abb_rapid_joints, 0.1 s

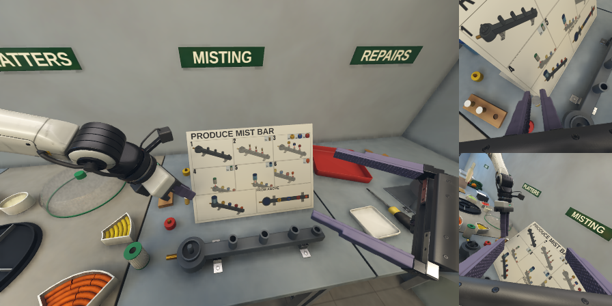R joints 13 15 19 135 92 -85 127, 396 -109 291, 38 92 -7, 85 -32 42, 128. L joints -25 121 22 139 -97 42 45, 411 222 142, 44 -22 -87, -45 -89 0, 19. Torso joints 369. Base. Head 15 36. Camera 155 23 504, 78 21 -59, 26 -96 0
T_ROB_R: MoveAbsJ [12.9,15.2,18.5,134.7,92.3,-84.6,126.8], vmax, fine, tool0;
T_ROB_R: g_MoveTo 128.0;
T_ROB_L: MoveAbsJ [-24.7,121.3,22.4,138.7,-96.7,42.1,44.9], vmax, fine, tool0;
T_ROB_L: g_MoveTo 19.3;
Set_torso [368.8];
Set_base [0.0,0.0,0.0];
Set_head [15.2,35.9];

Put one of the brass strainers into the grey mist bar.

T_ROB_L: MoveAbsJ [-28.0,122.0,26.9,138.8,-87.9,35.8,24.9], vmax, fine, tool0;
T_ROB_L: g_MoveTo 16.5;
Set_base [-0.2,-0.1,0.0];
